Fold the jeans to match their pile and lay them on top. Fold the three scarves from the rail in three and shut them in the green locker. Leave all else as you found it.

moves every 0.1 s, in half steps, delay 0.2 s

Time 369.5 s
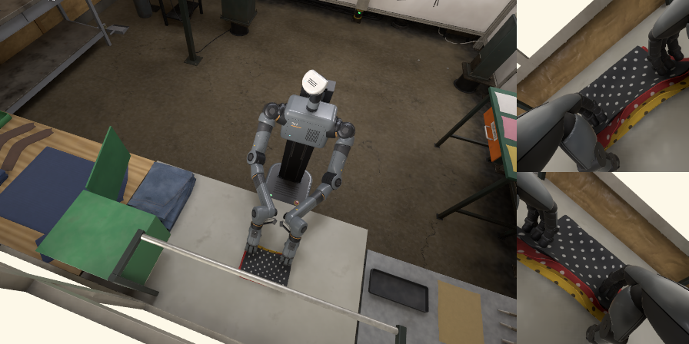C559 R510861347499600497471496404059t517509624i527584625m506585625r484584621e509817462 L554860333499600496530504595060t517491623i527416625m506415625r484415621e619817429

R509504530m500499500 L511504531
R509504530 L513504532
R510504528 L511506531
R508504528 L510504527m500502500
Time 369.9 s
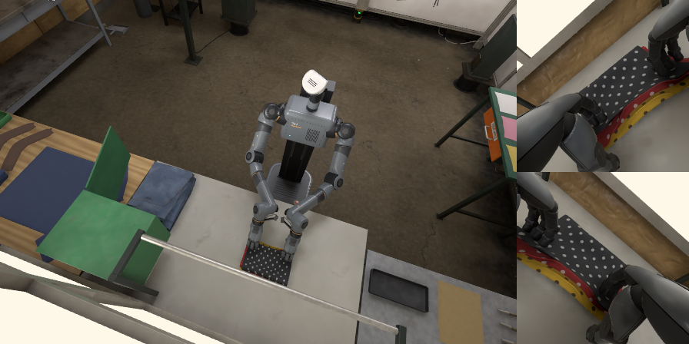C559 R512861353499600496471496404059t517509624i527584625m506585625r484584621e506822467 L555860339499600496530504595060t517492623i527416625m506415624r484415621e623822432

R506504525 L509504524
R506504521 L508506521
R506504515 L507506517
R502504507m500498500
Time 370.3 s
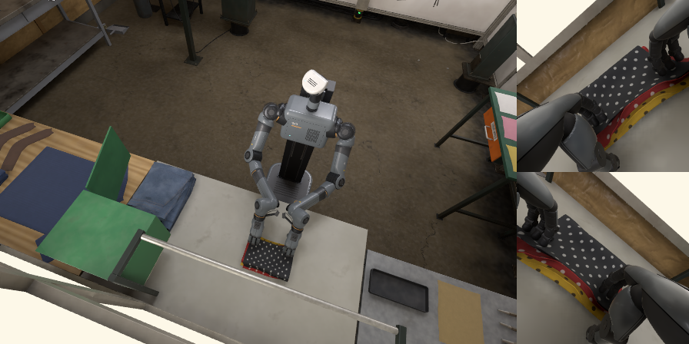C559 R514862359499600496471496404060t517509624i527584625m506585625r484584621e505826472 L557860345499600496530504595060t517492623i527416625m506415624r484415621e627826435

R501504503
R500504500 L502504501
L502504501
Lm500502501
